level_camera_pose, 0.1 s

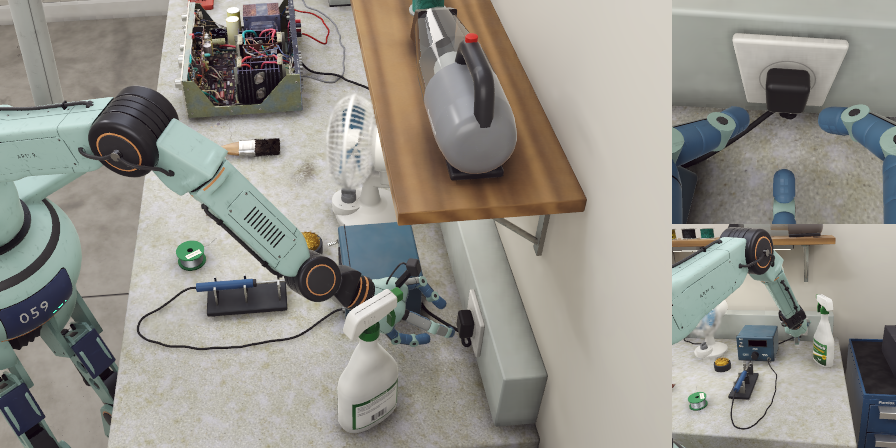R 149 1058 889, 82 57 7, -18 37 -91, 57, tips 0 -37 147, 31 18 146, -32 19 147. Camera 1138, -1 68 73, 100 2 0
R537764472582557507482537409057t500500500i500500500m500500500

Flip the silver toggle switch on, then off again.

R530757475575566499480522405057t500500501
